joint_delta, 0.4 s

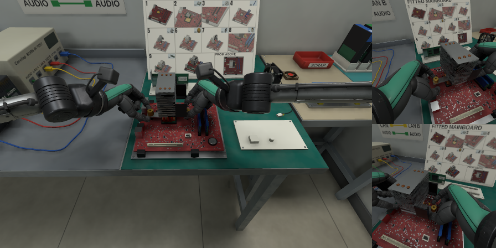R joints 115 45 -114 112 42 -33 109, 577 -13 61, 8 58 -81, 100 0 9, 12, tips 12 27 124, 15 65 126, 6 43 74, -10 41 66, -21 39 59. L joints 99 62 -96 116 54 -34 83, 566 97 58, 7 -57 -82, -100 -1 -9, 13, tips 15 -30 124, 14 -73 126, 6 -43 74, -10 -40 66, -21 -39 59. Torso joints 161. Base. Camera 190 -2 402, 70 -2 -72, -2 -100 1

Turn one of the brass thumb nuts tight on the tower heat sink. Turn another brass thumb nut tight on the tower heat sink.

R503523488491514525471498t503502500i499499500m500500499r500500500l500500500 L504469495427571529427496t500501500i501509499m500500499r500499499l500500500 T501 B500500500
